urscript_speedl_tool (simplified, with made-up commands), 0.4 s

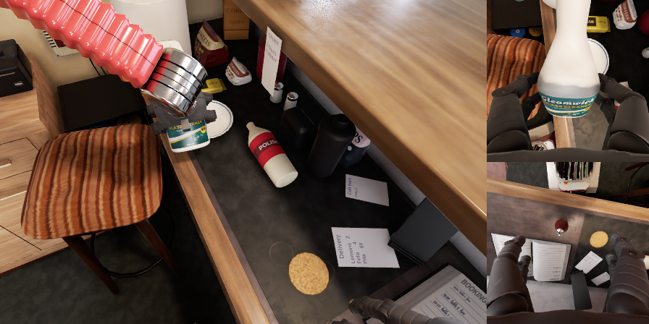R 178 348 -19, 0 100 0, -61 0 79, 126, tips 18 -74 147, 18 74 147, -18 74 147, -18 -74 147. L -115 445 442, -13 82 55, 95 -5 30, 79, tips 18 48 146, 18 -47 147, -18 -48 146, -18 49 146. Camera 584, 4 81 59, 100 -4 0

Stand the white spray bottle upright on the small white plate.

right: speedl(in_tool([0.000, 0.000, 0.000, 0.00, 0.00, 0.00]), a=5)
right: rq_move(0)
right: set_thumb([0.000, 0.000, 0.000])
right: set_index([0.000, 0.000, 0.000])
right: set_middle([0.000, 0.000, 0.000])
right: set_ring([0.000, 0.000, 0.000])
left: speedl(in_tool([0.108, 0.063, 0.108, -0.04, 0.66, 0.12]), a=5)
left: rq_move(126)
left: set_thumb([0.000, 0.000, 0.000])
left: set_index([0.000, 0.000, 0.000])
left: set_middle([0.000, 0.000, 0.000])
left: set_ring([0.000, 0.000, 0.000])
